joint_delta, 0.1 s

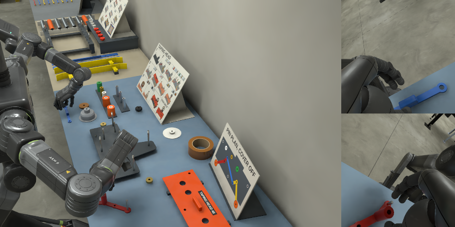R joints 70 63 -83 118 109 -103 -119, 255 -280 77, 0 0 -100, -100 9 0, 39, tips 15 19 125, 24 73 126, 7 74 126, -10 40 66, -21 39 59. L joints 97 75 -121 120 99 -100 -133, 218 398 56, 0 17 -99, 100 0 0, 38, tips 15 -21 124, 24 -73 125, 7 -74 125, -10 -41 66, -21 -39 59. Torso joints 333. Base. Camera 128 -1243 1063, 32 76 -56, 92 -38 1

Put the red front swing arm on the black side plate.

R479491475483467531481491t500503500i500493500m500494500r500500500l501500500 L499499499499499502500499t500500500m500500500r500501500l500500500 T501 B500500500
